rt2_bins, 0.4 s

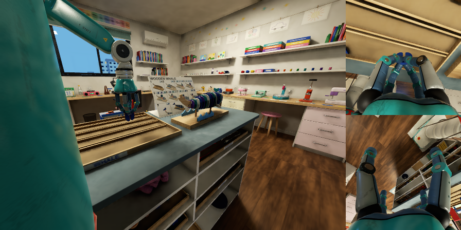R 371 -196 1179, 0 0 -100, 0 100 0, 126, tips 0 -73 123, 72 0 123, 0 72 123, -72 0 123. L 276 543 963, 1 0 -100, 49 87 0, 6, tips 0 9 122, 10 0 122, 0 -10 122, -10 0 121. Base. Head 52 17. Camera 134 73 1088, 59 75 -30, 78 -62 0

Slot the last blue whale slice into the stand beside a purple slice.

0 128 128 128 128 128 128 0 128 128 128 128 128 128 128 128 128 128 128 128 201 122 165 128 128 223 255 128 128 128 128 128 128 128 128 128 128 128 128 128 128 128 128 128
